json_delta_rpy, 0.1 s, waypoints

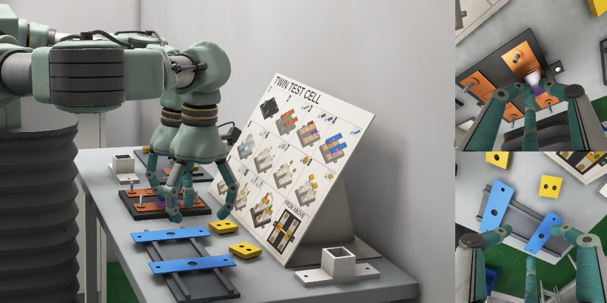R 368 -381 99, -1 0 -100, 0 -100 0, 72, tips 0 -44 147, 38 22 146, -38 22 146. L 389 -114 32, -9 0 -100, 1 -100 0, 11, tips 0 23 147, 6 -6 146, -7 -6 146. Base. Camera 10 -1537 535, 32 91 -27, 95 -32 4

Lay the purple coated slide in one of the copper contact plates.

{"right": {"position": {"x": 0.3, "y": -0.3, "z": -0.2}, "rotation": {"roll": -0.1, "pitch": -0.4, "yaw": -0.4}, "grip": 0.51, "thumb": {"thumb_x": 0.0, "thumb_y": 0.6, "thumb_z": 0.0}, "index": {"index_x": 0.8, "index_y": 0.0, "index_z": 0.0}, "middle": {"middle_x": 0.3, "middle_y": -0.7, "middle_z": 0.5}}, "left": {"position": {"x": -0.5, "y": 0.1, "z": -0.3}, "rotation": {"roll": 0.1, "pitch": -0.1, "yaw": 0.0}, "grip": 0.28, "thumb": {"thumb_x": 0.0, "thumb_y": 4.3, "thumb_z": -0.3}, "index": {"index_x": 21.4, "index_y": -9.9, "index_z": 0.3}, "middle": {"middle_x": -16.5, "middle_y": -7.5, "middle_z": 0.0}}, "base": {"forward": -0.7, "left": 0.7, "turn_left": 0.0}}
